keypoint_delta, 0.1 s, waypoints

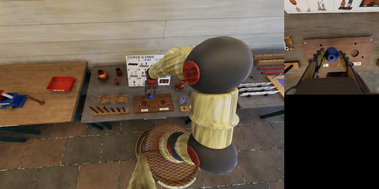R 69 750 399, 1 100 1, 100 -1 7, 48. Base. Camera 872, 0 88 47, 100 0 0

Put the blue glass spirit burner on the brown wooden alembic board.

R464526474503499498494500497 B500500500
